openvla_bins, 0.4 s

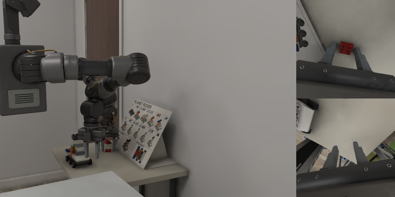R -247 251 1395, -2 99 16, 97 6 -25, 39. L -217 276 1733, -2 99 16, -100 -2 -2, 48. Base. Camera 571, 1 -99 -16

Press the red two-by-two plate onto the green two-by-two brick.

128 128 128 128 128 128 90 128 128 128 128 128 128 46 128 128 128
